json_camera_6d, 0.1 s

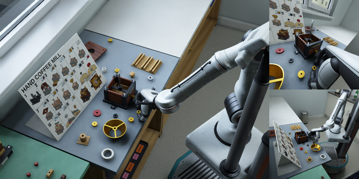R 18 114 1768, -34 65 68, -9 -74 67, 17, tips 24 40 154, 24 94 156, 9 62 105, -14 57 94, -30 55 84. Base. Camera 1389, -1 -67 -74
{"arm": {"position": [0.018, 0.114, 1.768], "rotation": [-0.935, -0.164, -0.314, -0.094, -0.741, 0.665], "gripper": 0.017, "thumb": [0.024, 0.040, 0.154], "index": [0.024, 0.094, 0.156], "middle": [0.009, 0.062, 0.105], "ring": [-0.014, 0.057, 0.094], "little": [-0.030, 0.055, 0.084]}, "base": [0.000, 0.000, 0.000]}

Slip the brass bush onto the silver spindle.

{"arm": {"position": [0.018, 0.114, 1.768], "rotation": [-0.935, -0.162, -0.315, -0.096, -0.741, 0.665], "gripper": 0.014, "thumb": [0.024, 0.043, 0.155], "index": [0.024, 0.091, 0.156], "middle": [0.009, 0.062, 0.105], "ring": [-0.014, 0.057, 0.094], "little": [-0.030, 0.056, 0.084]}, "base": [0.000, 0.000, 0.000]}
